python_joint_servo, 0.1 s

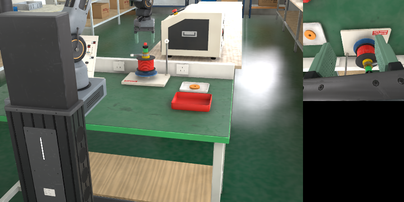R joints 30 19 103 0 58 -38, 439 -222 287, 0 0 -100, -13 99 0, 67. Torso joints 571. Base. Camera -1170 -646 651, 90 22 -38, 23 -97 -2
arm.servo_j([0.528, 0.324, 1.798, -0.006, 1.020, -0.655])
arm.gripper.move(0.067)
torso.move(0.571)
base.move(0.000, 0.000, 0.000)

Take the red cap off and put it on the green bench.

arm.servo_j([0.452, 0.444, 1.632, -0.001, 1.062, -0.652])
arm.gripper.move(0.064)
